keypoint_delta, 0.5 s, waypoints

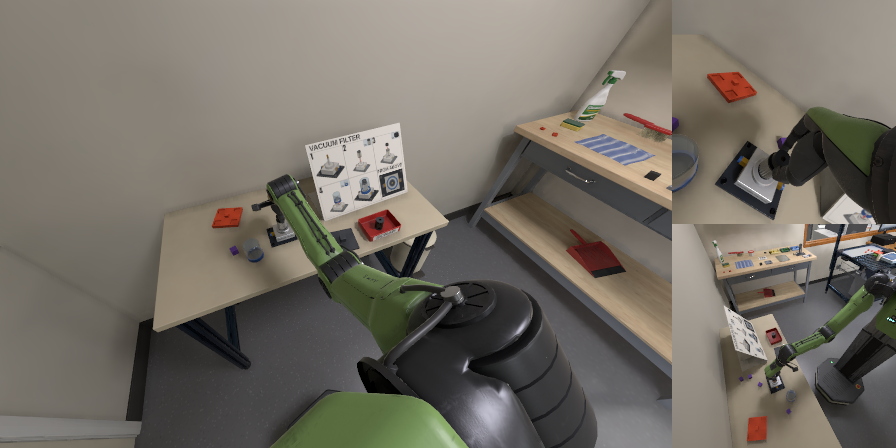R -202 594 572, 0 100 0, -42 0 91, 12, tips 14 27 125, 16 64 126, 6 44 70, -10 41 62. Head -38 48. Camera 1544, 0 74 67, 100 0 0

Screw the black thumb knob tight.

R500499499503500497499500505t487501500i513500500m500500500r500500500 E501500
